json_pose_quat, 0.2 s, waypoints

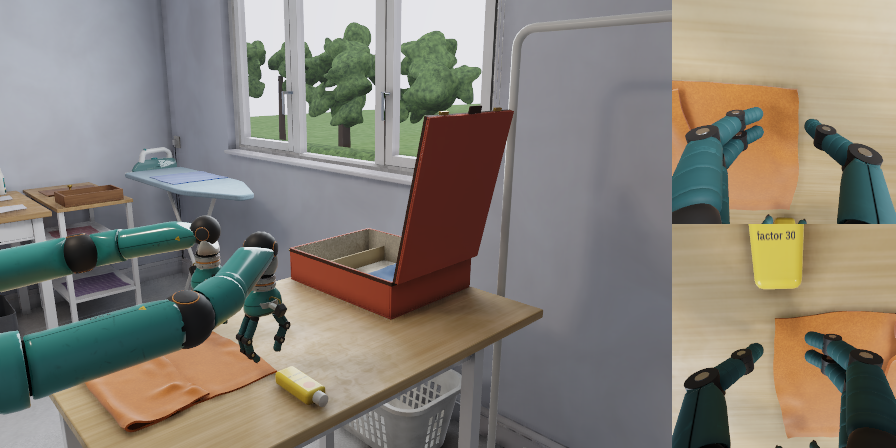R 672 -95 50, 0 -1 -100, -100 -1 0, 45, tips 0 -32 145, 12 31 146, -12 31 147. L 658 118 51, 0 0 -100, 100 0 0, 46, tips 0 32 146, 12 -31 147, -12 -31 147. Base. Camera 57 -1058 624, 63 74 -25, 76 -65 -1
{"right": {"position": [0.672, -0.095, 0.050], "rotation": [0.004, 0.711, -0.703, 0.001], "gripper": 0.045, "thumb": [0.000, -0.032, 0.145], "index": [0.012, 0.031, 0.146], "middle": [-0.012, 0.031, 0.147]}, "left": {"position": [0.658, 0.118, 0.051], "rotation": [0.002, 0.707, 0.708, 0.001], "gripper": 0.046, "thumb": [0.000, 0.032, 0.146], "index": [0.012, -0.031, 0.147], "middle": [-0.012, -0.031, 0.147]}, "base": [0.000, 0.000, 0.000]}

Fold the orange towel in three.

{"right": {"position": [0.670, -0.095, 0.036], "rotation": [0.001, 0.711, -0.703, -0.002], "gripper": 0.046}, "left": {"position": [0.658, 0.118, 0.037]}}
